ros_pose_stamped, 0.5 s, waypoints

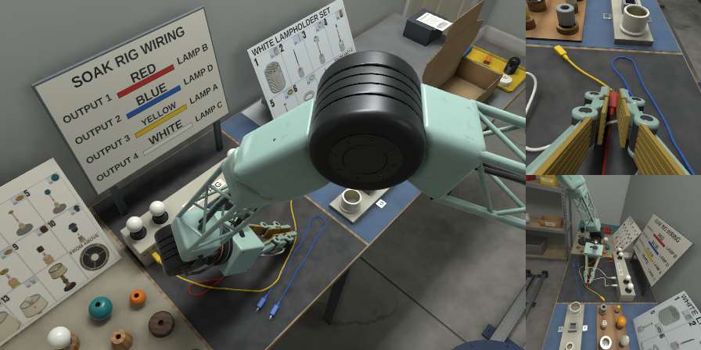R 731 262 29, -10 -77 -62, -99 13 0, 12. Base. Camera 375 679 944, 46 -44 -78, -69 -72 0
pose: {position: {x: 0.7310, y: 0.2615, z: 0.0295}, orientation: {x: 0.594, y: -0.678, z: 0.285, w: 0.326}}
gripper: {position: 0.0116}
base: {forward: 0.0000, left: 0.0000, turn_left: 0.000}

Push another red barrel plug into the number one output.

pose: {position: {x: 0.7147, y: 0.2908, z: 0.0872}, orientation: {x: 0.701, y: -0.565, z: 0.340, w: 0.271}}
gripper: {position: 0.0000}
base: {forward: 0.0001, left: 0.0001, turn_left: 0.000}
